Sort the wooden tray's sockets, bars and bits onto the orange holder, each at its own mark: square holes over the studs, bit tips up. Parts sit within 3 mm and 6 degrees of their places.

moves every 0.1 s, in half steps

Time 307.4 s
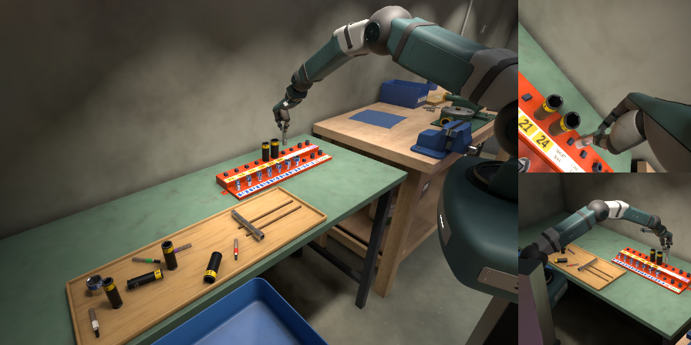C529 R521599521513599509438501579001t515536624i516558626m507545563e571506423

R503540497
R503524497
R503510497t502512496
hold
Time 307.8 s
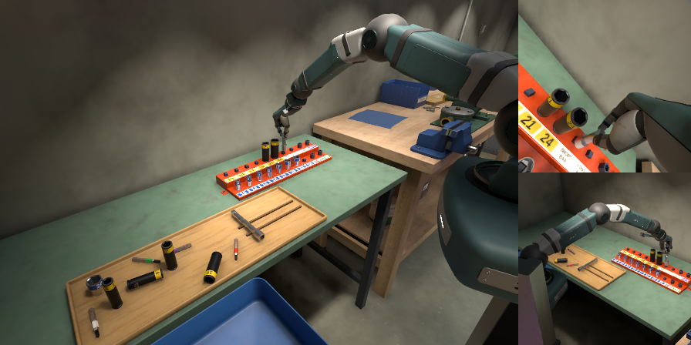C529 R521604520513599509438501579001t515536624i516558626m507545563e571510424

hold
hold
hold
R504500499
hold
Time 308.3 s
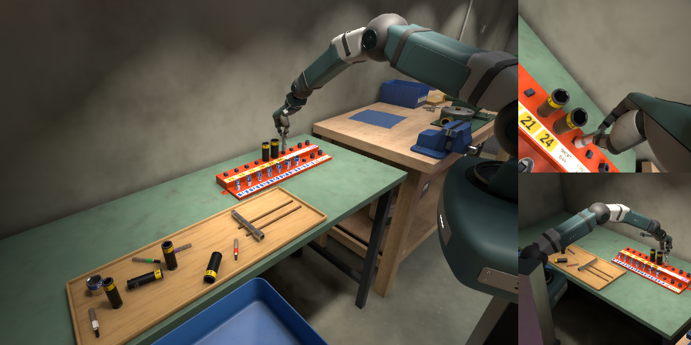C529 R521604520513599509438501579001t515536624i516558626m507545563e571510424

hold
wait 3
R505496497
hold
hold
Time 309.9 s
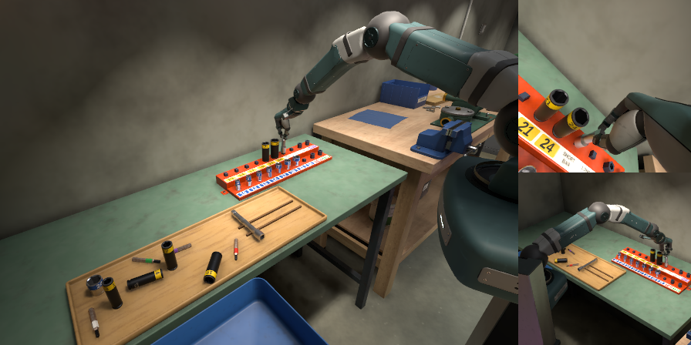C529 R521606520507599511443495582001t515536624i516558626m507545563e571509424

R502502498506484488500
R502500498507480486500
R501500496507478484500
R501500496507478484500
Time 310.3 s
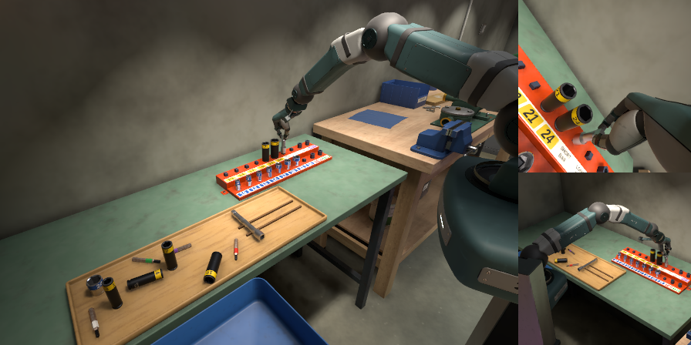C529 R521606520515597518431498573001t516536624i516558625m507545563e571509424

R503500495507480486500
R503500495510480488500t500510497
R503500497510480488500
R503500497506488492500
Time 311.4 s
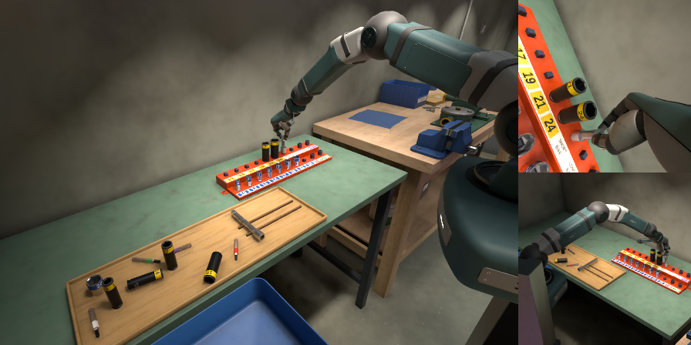C529 R521606520521594527422500562001t517536624i516558625m507545563e570509423

R502514502
R504510501
R504506499
hold
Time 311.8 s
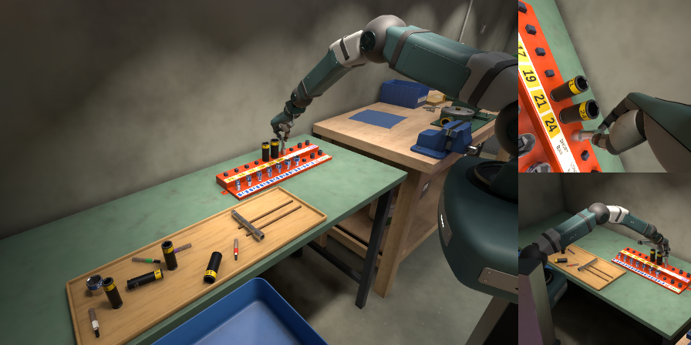C529 R521608520521594527422500562001t517535624i516558625m507545563e570511424

hold
R504500499
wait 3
R504498499
hold
Rt497511497
hold
Rt497510497
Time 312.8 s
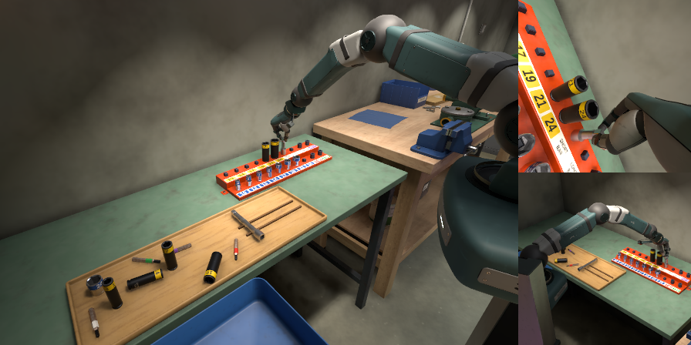C529 R521608520522594527422500562001t517535625i516558625m507545563e570510424

R504500499t499505499i501495499
Rt500499500i500501500
Rt500497500i500502500
Rt500496500i500504500
Rt499492499i499507499m500499503
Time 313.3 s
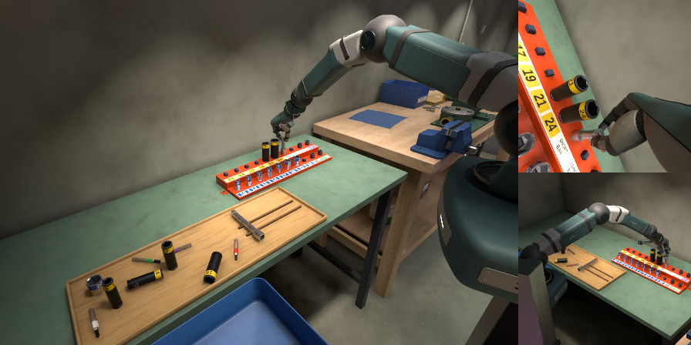C529 R521608521522594527422500562006t517532625i516561626m507545563e570510424

Rt499494500i499506500m500500504
Rm500499508
Rt499499500
Rm500501504
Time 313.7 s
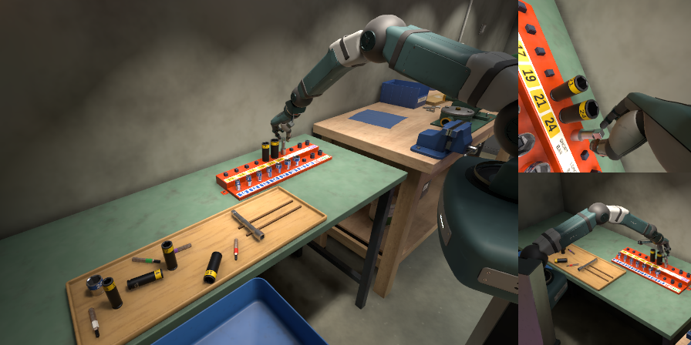C529 R521608521522594527422500562013t516527625i515567626m507544571e570510424

Rm500500502
R503492497m499500502
R503482497
R504470499m500500502
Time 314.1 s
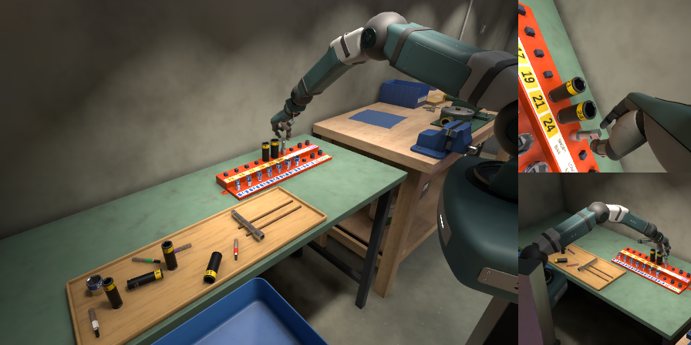C529 R521606520522594527422500562013t515527624i515567626m506544573e570509423

R504462499
R504464499
R504474499
R504486499
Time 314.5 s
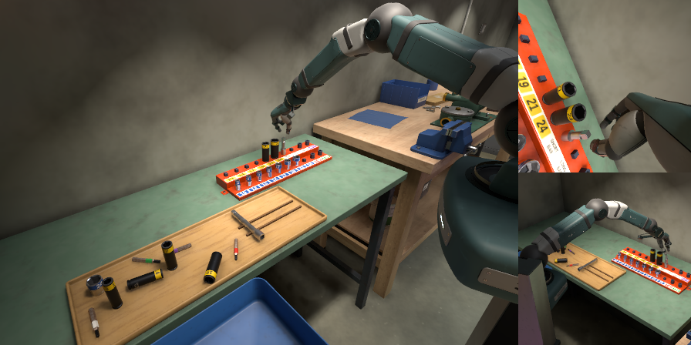C529 R521599520522594527422500562013t515527624i515567626m507544574e571505422

hold
hold
hold
B505500500
B518500500
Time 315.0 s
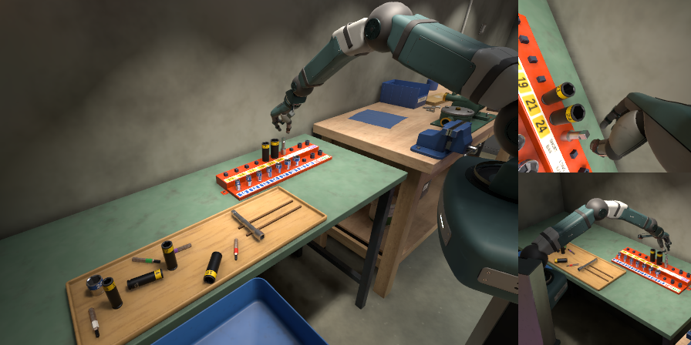C529 R521599521521594527422500562013t515527624i515567626m507544574e570505422

B534500501
B544500502
B546500502
B539500501
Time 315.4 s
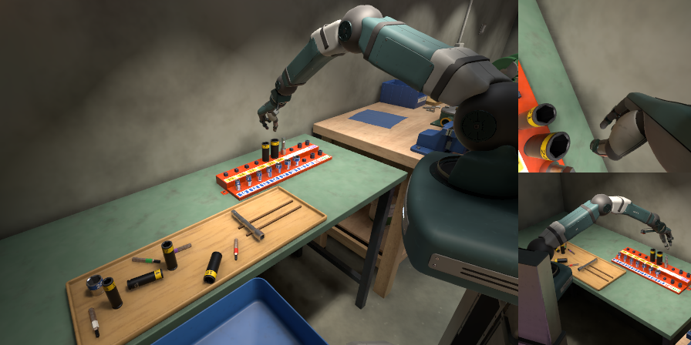C529 R506599529522594527422500562013t515527624i515567626m507544574e556505431

R506496499500500500500 B525500501
hold
hold
hold
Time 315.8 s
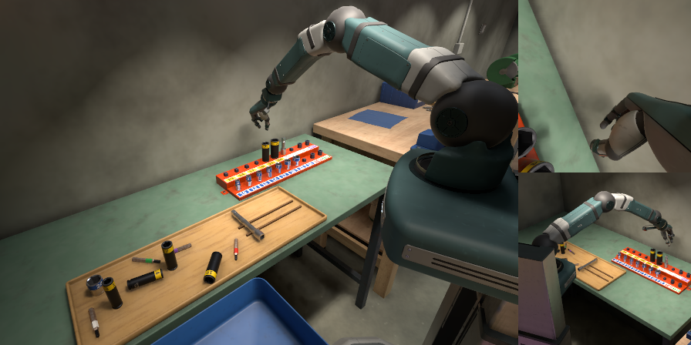C529 R501599531522594527421500562013t515527624i515567626m507544574e550506434

hold
hold
hold
hold
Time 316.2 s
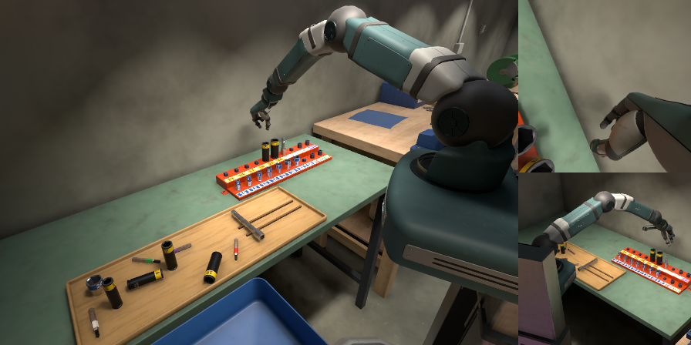C529 R501599531522594527421500562013t515527624i515567626m507544574e550506434

R500480500t500496500i500504500
R497462497
R491452479500498500500
R485458460500496500500
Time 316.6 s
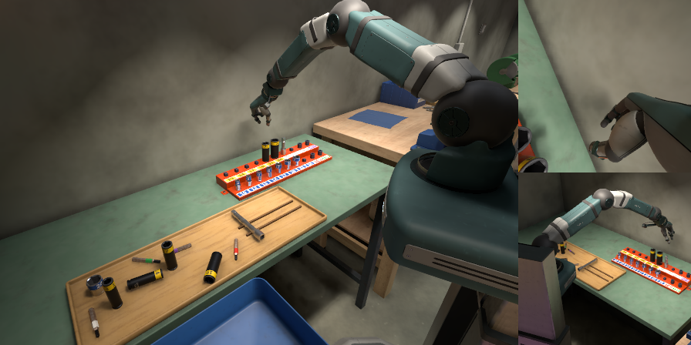C529 R501593530521594527421500561019t515523624i515570626m507544574e551501432

R476470446498494500500
R472484437498494500500
R469492433498492500500
R468498431498492500500
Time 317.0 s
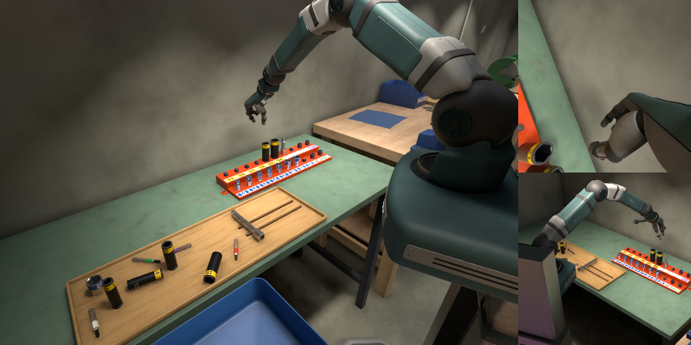C529 R495588517519594528418500557019t515523624i515571626m507544574e549491425

R468500431498492500500
R468502431498492500500
R468502429498490500500
R465504424498490500500
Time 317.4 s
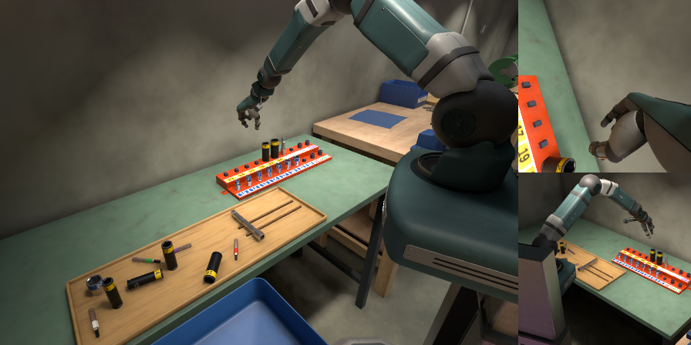C529 R488588503517594528415500552019t515523624i515571626m507544574e547485419

R460506415498488500500
R457508407498486500500
R455508401498486500500
R455508399496486501500
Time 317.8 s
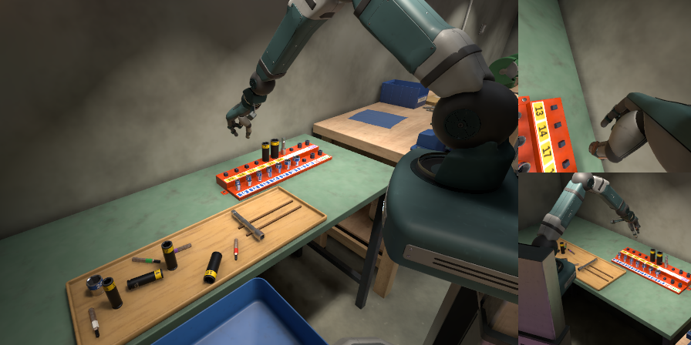C529 R480590484514595529410500543019t515523624i515571626m507544574e544480411

R453506400498484500500
R453508398498484500500
R453506398498484500500
R455506397498482500500
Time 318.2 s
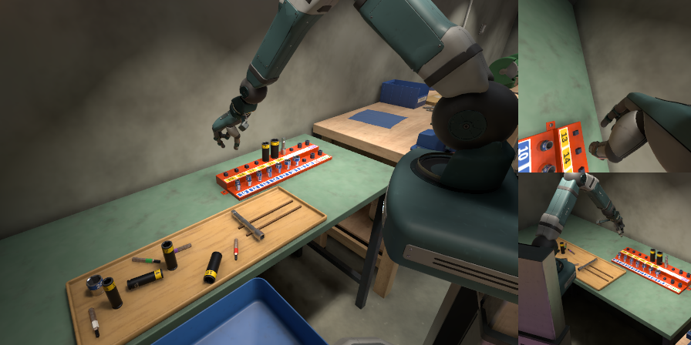C529 R471591463510595529405500532019t515523624i515571626m507544574e540476403

R455506399498482500500
R455508399496482501500
R453508398496482501500
R453508398496482501500
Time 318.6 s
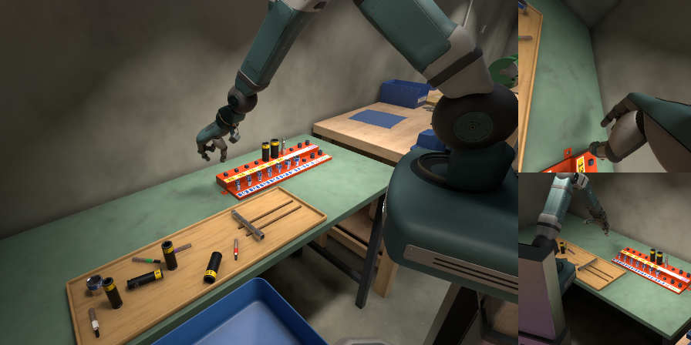C529 R461593443505596529402500520019t515523624i515571626m507544574e536475395

R455506397498482500500
R455506397498482500500
R455506397498482500500
R455508397498482500500
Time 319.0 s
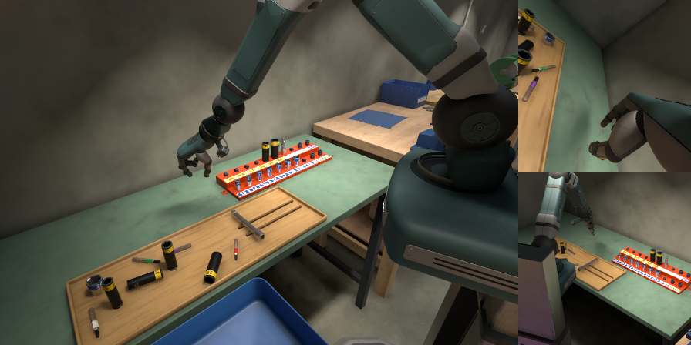C529 R452594422501596528400500506019t515523624i515571626m507544574e532475387

R455508397498482500500
R455508397498482498500
R455506397498482498500
R455506397498482500500
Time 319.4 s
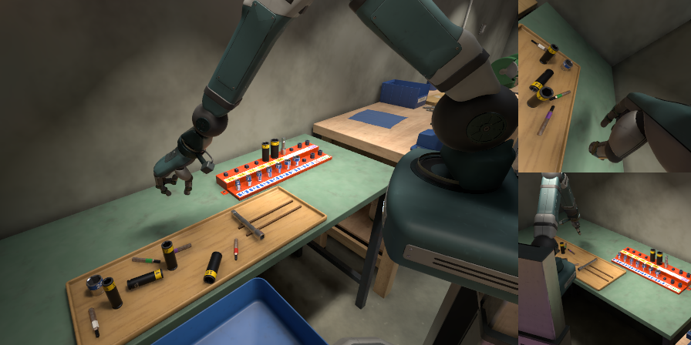C529 R442596401498597526400500492019t515523624i515571626m507544574e527477378

R455506397498482500500
R457508397498482500500
R460506404498484500500
R464506412498486500500
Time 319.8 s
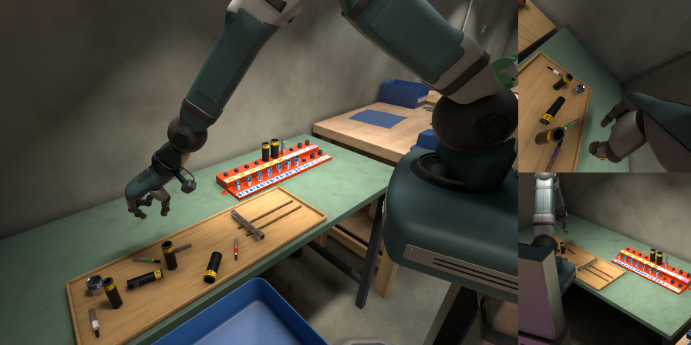C529 R433597381495597525402500480019t515523624i515571626m507544574e522480370

R466506420498488500500
R468508423498488500500
R469510425498490500500
R467512427498490500500
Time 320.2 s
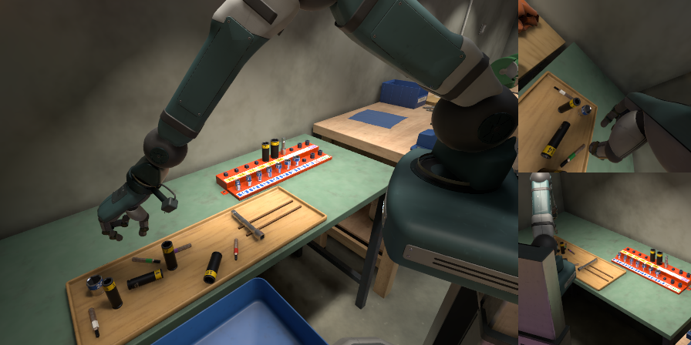C529 R426599365493597523404500471019t515523624i515571626m507544574e518484364

R468516429498490500500
R470522431498490500500
R477530444498492500500
R485536458498494500500
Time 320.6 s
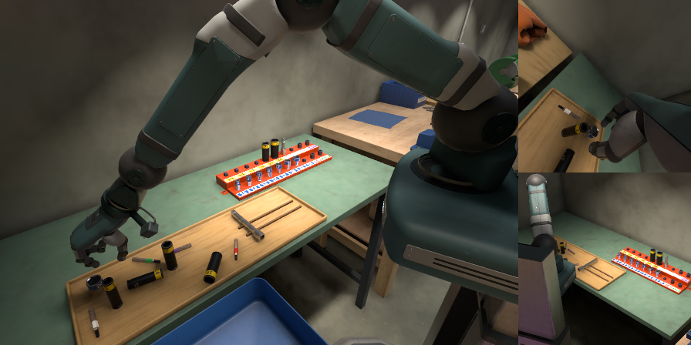C529 R420604351492597522406500465019t515523624i515571626m507544574e514491358

R491532477
R498524492
R502512498
hold
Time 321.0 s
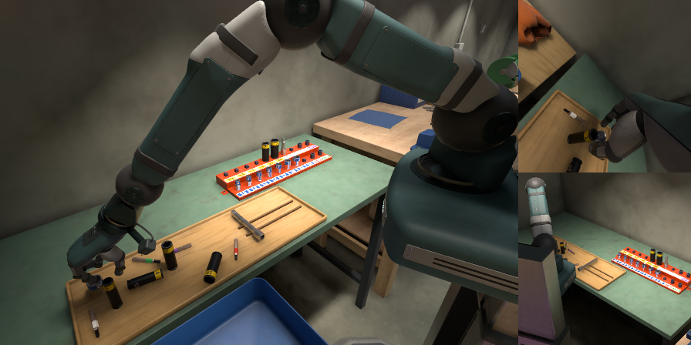C529 R419609348492597521407500464019t515523624i515571626m507544574e512495356

hold
hold
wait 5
R497500503
hold
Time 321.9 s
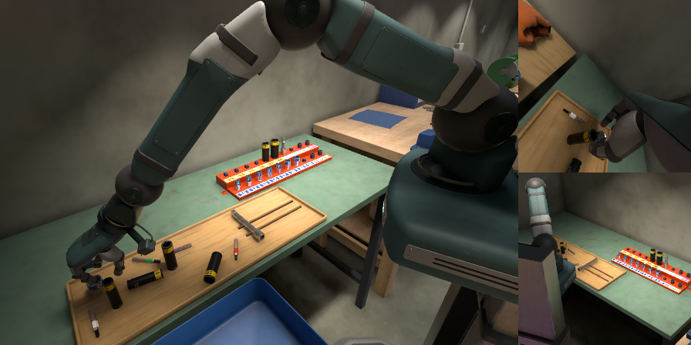C529 R418609348492597521407500464019t515523624i515571626m507544574e511495356

hold
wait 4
R500496502498504500500t500501500i500499500
R500492502494506501500
R500492502494510499500
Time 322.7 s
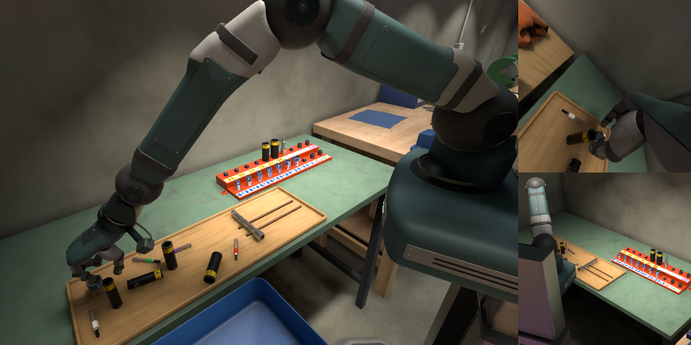C529 R418608349492598519406499466018t515524624i515570626m507544574e512495357

R500494502492510500500
R498496502492510500500
R500498502492510500500
R500498502492512500500
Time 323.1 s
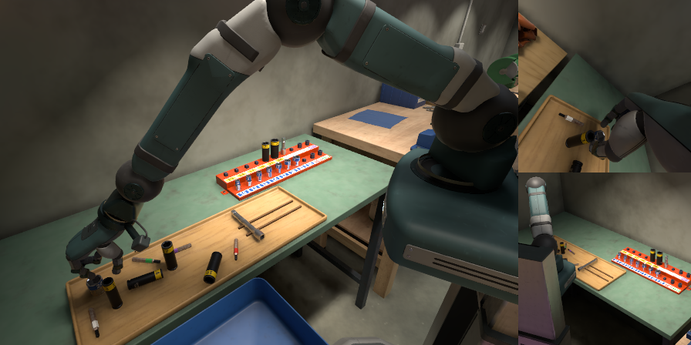C529 R418607349493599514404498473018t515524624i515570626m507544574e512494357

R500498502492512500500
R500500502492510500500
R500500502492510500500
R500500502492510500500
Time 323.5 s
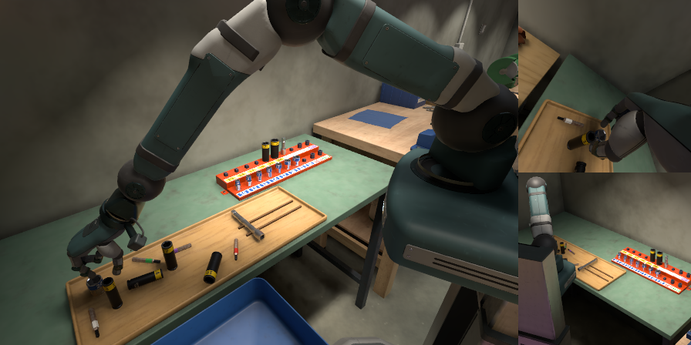C529 R418607349495599509402496481018t515524624i515570626m507544574e512494358

R500498502492510500500
R500498502492510500500
R500500502492512500500
R500500502492512500500
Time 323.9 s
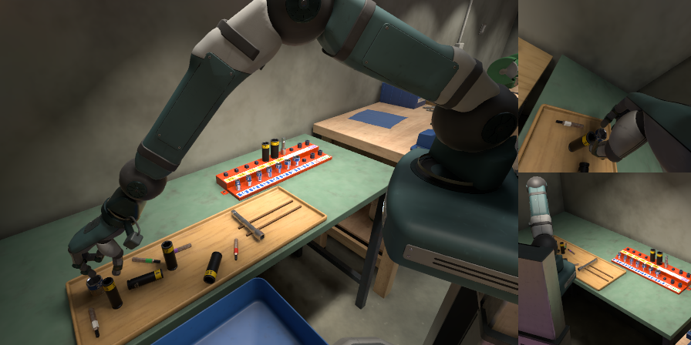C529 R418607349495600503401495489018t515524624i515570626m507544574e512494358

R500500502492510500500
R500500502492512500500
R500500502490514500500
R501500504488516501500
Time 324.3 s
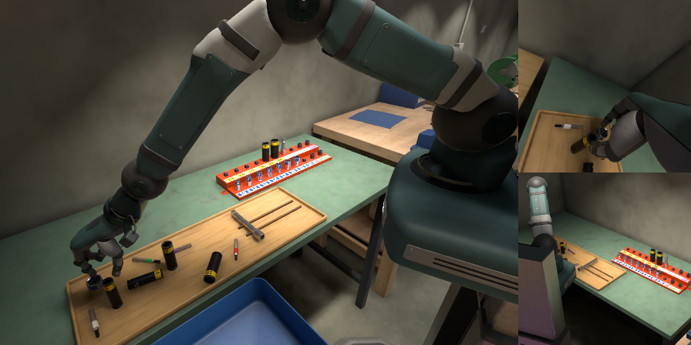C529 R418607349495600497400495499018t515524624i515570626m507544574e512494358

R501500504486518501500
R500500502486518501500
R500500502488516501500
R500502502488514501500
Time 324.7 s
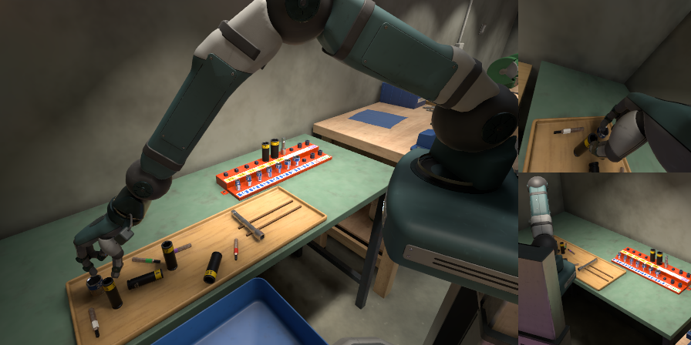C529 R419607349494599487401495512018t515524624i515570626m507544574e512494359

R501502504488514501500
R501502504488516501500
R503502503488516501500
R502504502488514501500
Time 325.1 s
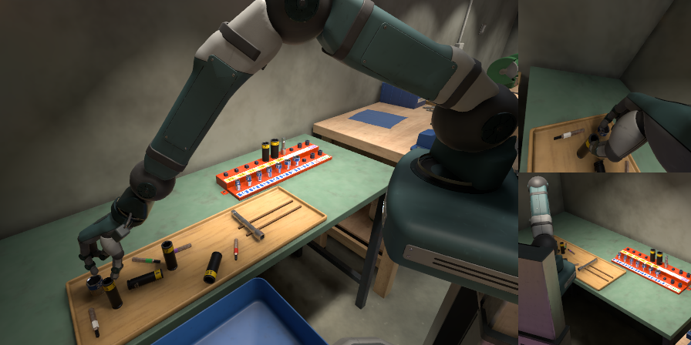C529 R419608349491597479403496523018t515524624i515570626m507544574e512494360

R500504502488514501500
R501506504488514501500
R501510504488514501500
R502520502490512500500
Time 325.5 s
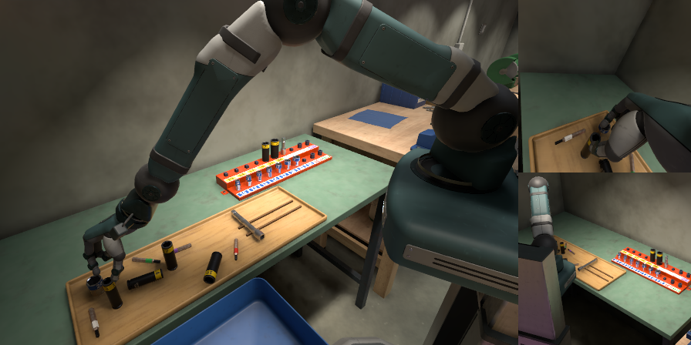C529 R419609349488595472406498533018t515524624i515570626m507544574e512495360

R500526502492510500500
R500526502
R500522500
R500514500
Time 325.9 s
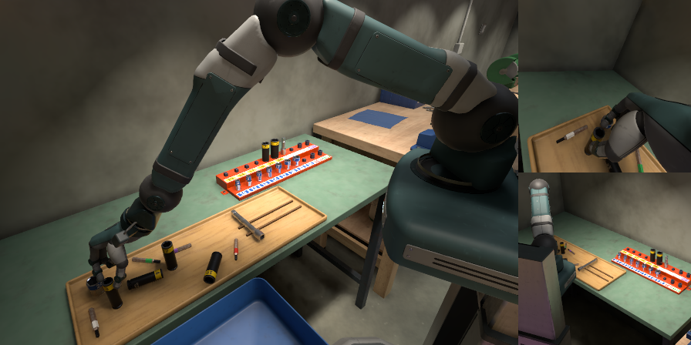C529 R419614349487594469407500538018t515524624i515570626m507544574e510498360

R500504500
hold
hold
Rt500505500i500494500
hold
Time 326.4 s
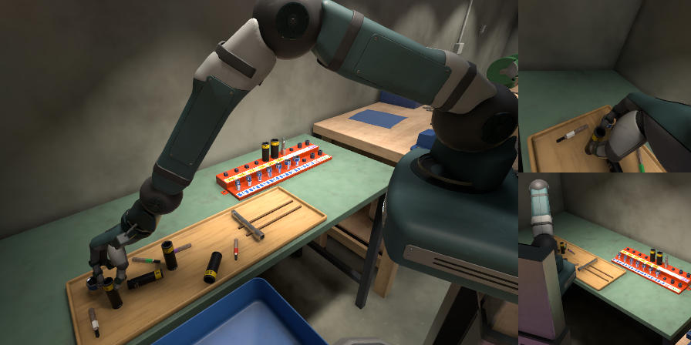C529 R419615349487594469407500538016t515525624i515569626m507544574e510499360

Rt500505500i500494500
Rt500504500i500494500
Rt500504500i501494500
Rt500501500i500496499
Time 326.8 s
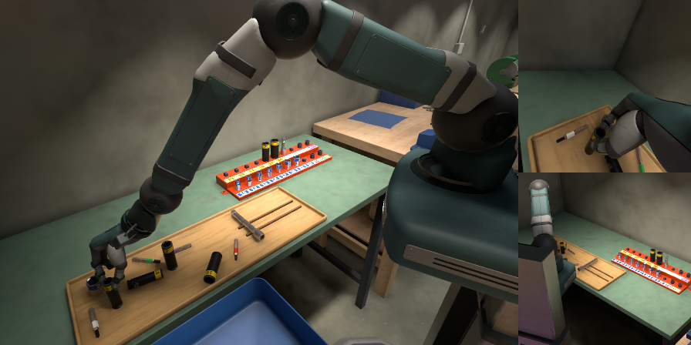C529 R419615349487594469407500538009t515529625i515563626m507544574e510499360

Rt500505498i501493497m500500498
Rt501506498m500500497
Rt501509498i501493498m500500497
Rm500500497
